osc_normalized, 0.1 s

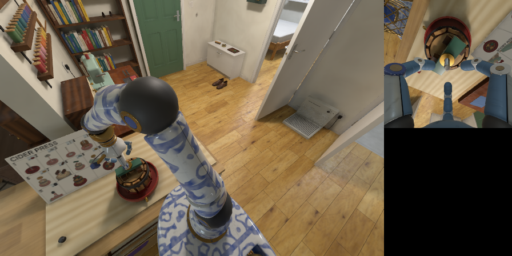R 441 193 267, 0 0 -100, 100 9 0, 53, tips 0 -35 136, 30 17 135, -30 17 135. Base. Camera 5 108 856, 55 -36 -75, -55 -83 0

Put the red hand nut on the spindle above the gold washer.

[0.000, 0.000, 0.000, 0.000, 0.000, 0.000, 0.01, 0.000, -0.069, 0.045, 0.056, 0.031, 0.044, -0.056, 0.031, 0.044, 0.000, 0.000, 0.000]
